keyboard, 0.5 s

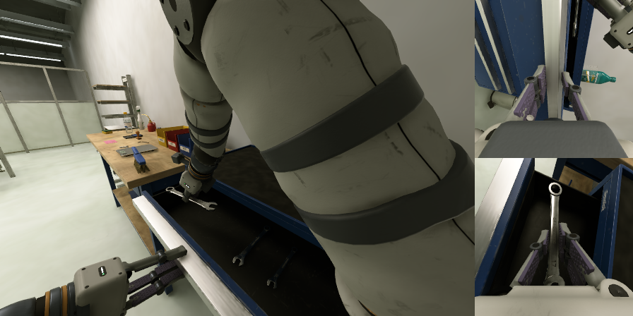R -154 284 436, -40 79 46, 47 -25 85, 17. L -128 312 232, 64 33 69, 23 -94 24, 28. Camera 413, 0 34 94, 100 0 0

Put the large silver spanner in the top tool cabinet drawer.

R> d1 f84 s1 x6 L> x27
